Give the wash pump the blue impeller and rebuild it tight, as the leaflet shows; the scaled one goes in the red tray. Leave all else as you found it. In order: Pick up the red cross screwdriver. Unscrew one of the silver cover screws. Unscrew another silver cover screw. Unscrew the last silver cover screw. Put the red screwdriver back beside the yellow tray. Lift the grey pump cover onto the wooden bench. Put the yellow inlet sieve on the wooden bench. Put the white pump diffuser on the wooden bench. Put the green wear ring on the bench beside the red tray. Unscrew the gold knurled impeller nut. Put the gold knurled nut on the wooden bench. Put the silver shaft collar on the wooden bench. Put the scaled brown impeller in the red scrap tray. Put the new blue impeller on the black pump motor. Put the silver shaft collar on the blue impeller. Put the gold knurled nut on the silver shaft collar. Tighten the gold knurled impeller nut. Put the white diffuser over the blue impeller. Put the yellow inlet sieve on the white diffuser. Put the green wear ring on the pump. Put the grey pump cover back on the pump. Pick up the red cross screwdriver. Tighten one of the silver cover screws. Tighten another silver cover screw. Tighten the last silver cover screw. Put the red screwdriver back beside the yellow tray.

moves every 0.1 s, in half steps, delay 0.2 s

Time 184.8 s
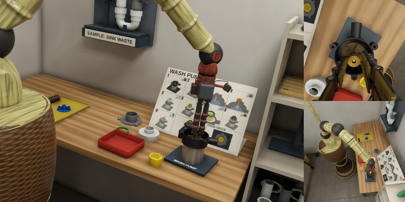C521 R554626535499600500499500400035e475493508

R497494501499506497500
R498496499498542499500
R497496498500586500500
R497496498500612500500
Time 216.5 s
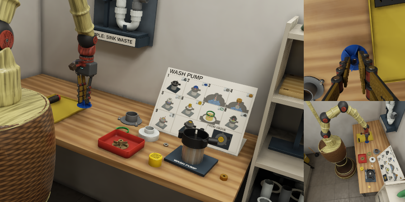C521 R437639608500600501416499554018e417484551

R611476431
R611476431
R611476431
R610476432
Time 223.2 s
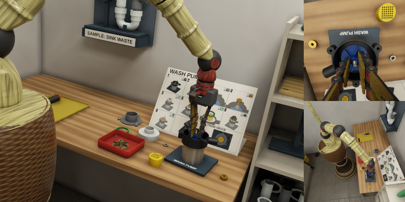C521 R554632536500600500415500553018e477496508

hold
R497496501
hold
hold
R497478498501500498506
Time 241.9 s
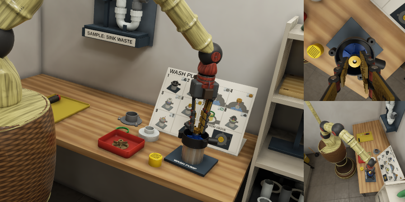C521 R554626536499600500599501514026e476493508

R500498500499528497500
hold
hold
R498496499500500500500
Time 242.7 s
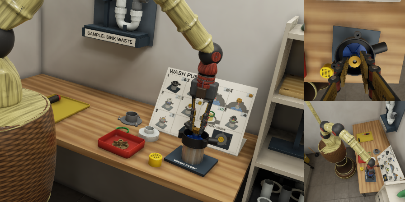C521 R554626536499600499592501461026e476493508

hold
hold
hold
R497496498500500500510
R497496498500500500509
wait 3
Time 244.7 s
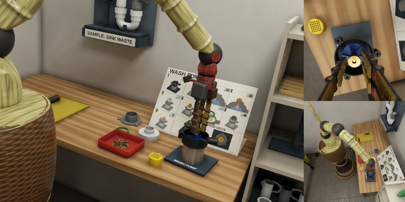C521 R554626536500600500557500582035e475493508

R497496498500382500500
R497496498502382501500
R497496498502382501500
R498496499500382500500
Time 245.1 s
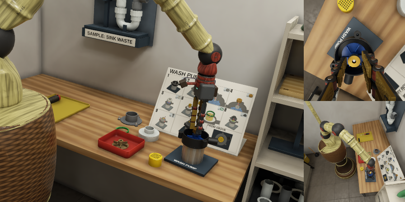C521 R554626536500600500475500597035e475493508

R498496499501382498500
R497496501501382498500
R497496498500382500500
R498496499500382500500
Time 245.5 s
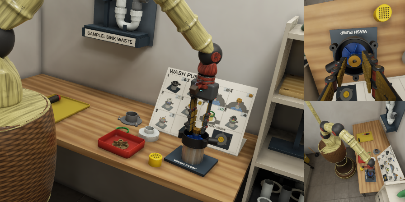C521 R554626536500600500411500546035e475493508

R498496499500382500500
R496496499500382500500
R496496499500382500500
R496496499502382501500
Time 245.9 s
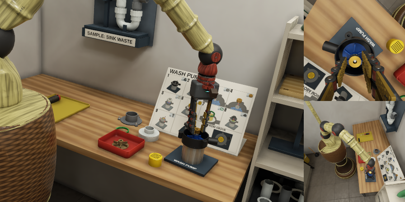C521 R554626536500600500407500463035e476493508

R498496499502382501500
R498496499501382498500
R498496499501404498500
R496496499500448500500
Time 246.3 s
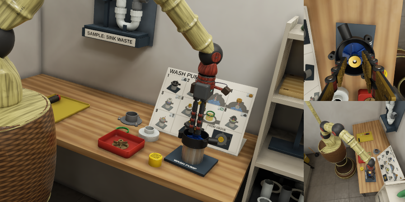C521 R554626536499600500466500406035e476493508

R497496498500484500500
hold
hold
R498494499500500500488
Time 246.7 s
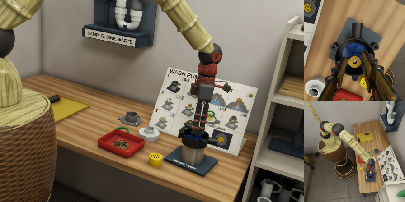C521 R554626536500600500500500400035e476493508

hold
hold
hold
hold
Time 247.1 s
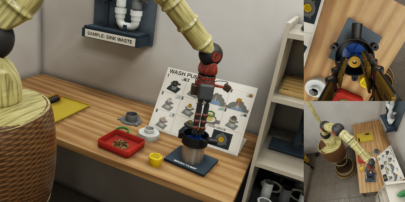C521 R554626536500600500500500400032e476493508

hold
R497496501500522500500
R497496501500566500500
R497498501500602500500
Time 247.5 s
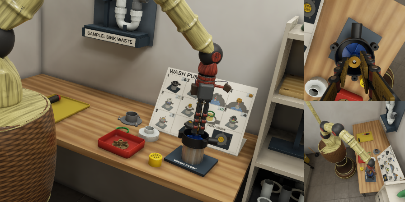C521 R554626536500600500499500400026e476493508

R497498501500618500500
R497498501498620499500
R497498501498620499500
R497498501500618500500
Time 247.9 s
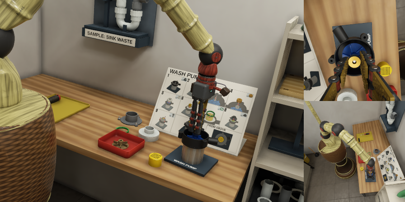C521 R554626536500600500434500425026e476493508

R497496501501618498500
R497496501501620498500
R499496502500620500500
R499496502500620500500
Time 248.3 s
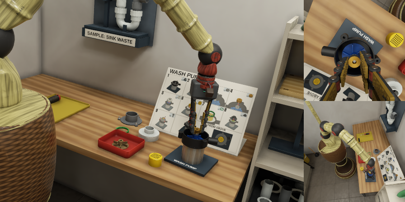C521 R554626536500600500400500500026e475493508

R499496502501618498500
R499496502501618498500
R500496500501620498500
R500496500501620498500
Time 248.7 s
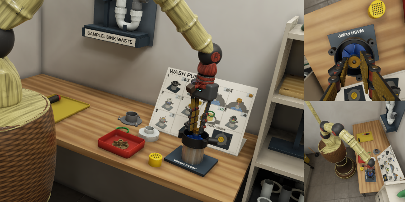C521 R554626536500600500434500575026e476493508

R500496500501620498500
R500496500500618500500
R500496500500618500500
R500496500498620499500
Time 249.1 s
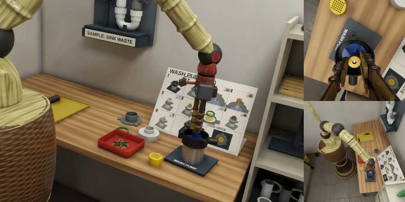C521 R554626536500600500513500599026e476493508

R498496499499620497500
R498496499499620497500
R498496499499618497500
R498496499500618500500
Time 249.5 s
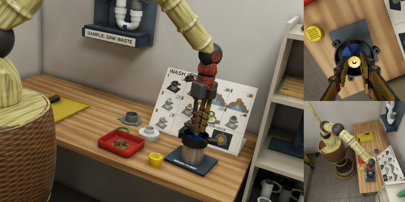C521 R554626536500600500583500555026e476493508

R498496499500618500500
R498496499500598500500
R498496499498552499500
hold
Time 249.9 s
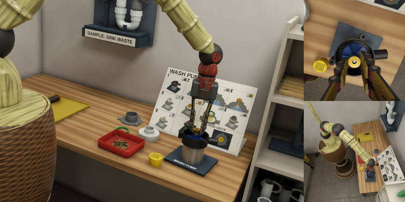C521 R554627536499600500597501475026e476493508

hold
R497496498501500498509
hold
hold
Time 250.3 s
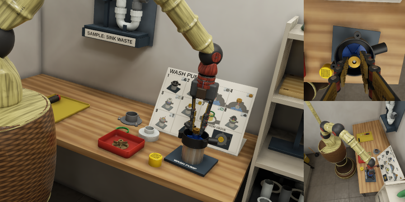C521 R554627536499600500593500462026e476493508

hold
hold
hold
R497496501500494500500
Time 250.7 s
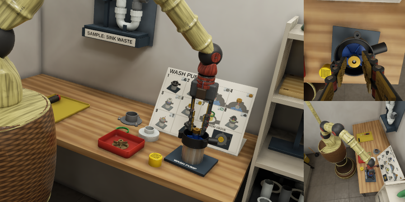C521 R554627536500600500592500462035e476493508

R497496501500458500500
R498496499500414500500
R497496498500388500500
R497496498500382500500
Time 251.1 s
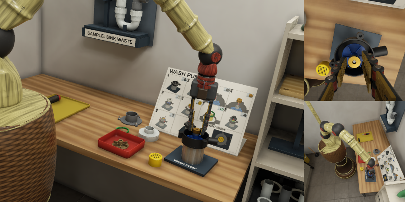C521 R554627536500600500598500481035e476493508

R497496498500382500500
R498496499502382501500
R498496499502382501500
R498496499500382500500
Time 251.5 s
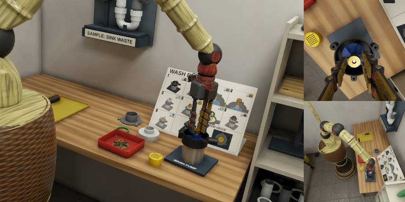C521 R554627536500600499579500561035e475493508

R496496499500382500500
R496496499500382500500
R497496498500382500500
R498496499500382500500
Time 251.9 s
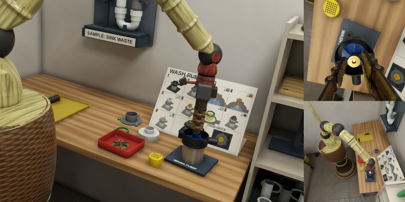C521 R554627536500600500507500600035e476493508

R498496499502382501500
R498496499502382501500
R497496498501382498500
R496496499501382498500
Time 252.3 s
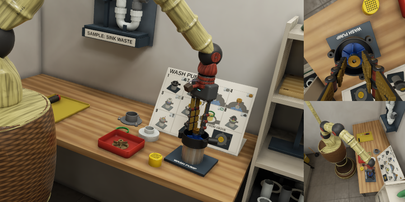C521 R554627536500600500430500571035e476493508

R496496499500382500500
R498496499500382500500
R498496499500382500500
R498496499500382500500
